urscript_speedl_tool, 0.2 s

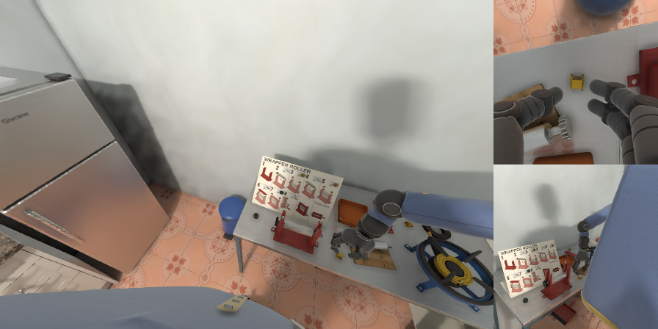R 441 807 261, 1 100 -1, -82 2 58, 35, tips 0 -29 177, 15 28 178, -15 29 178. Camera 877, 0 70 72, 100 1 0

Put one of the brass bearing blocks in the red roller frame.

speedl(in_tool([0.016, 0.000, 0.073, 0.00, 0.00, -0.04]), a=5)
rq_move(197)
set_thumb([0.000, 0.000, 0.000])
set_index([0.000, 0.000, 0.000])
set_middle([0.000, 0.000, 0.000])
